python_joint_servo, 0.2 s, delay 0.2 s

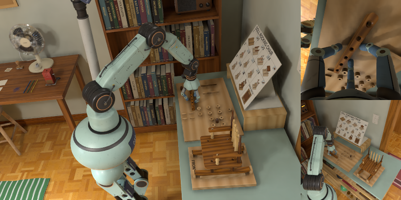R joints -36 52 91 -4 33 39, 438 331 30, 0 1 -100, 100 0 0, 50, tips 0 -33 147, 28 17 146, -29 16 146. Torso joints 320. Base. Camera 379 -1042 1165, -11 77 -63, 99 2 -15
arm.servo_j([-0.632, 0.914, 1.584, -0.068, 0.585, 0.684])
arm.gripper.move(0.050)
arm.move_thumb(0.000, -0.033, 0.147)
arm.move_index(0.028, 0.017, 0.146)
arm.move_middle(-0.029, 0.016, 0.146)
torso.move(0.320)
base.move(0.000, 0.000, 0.000)

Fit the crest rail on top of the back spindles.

arm.servo_j([-0.632, 0.913, 1.585, -0.068, 0.583, 0.684])
arm.gripper.move(0.040)
arm.move_thumb(0.000, -0.027, 0.146)
arm.move_index(0.024, 0.014, 0.146)
arm.move_middle(-0.025, 0.014, 0.146)
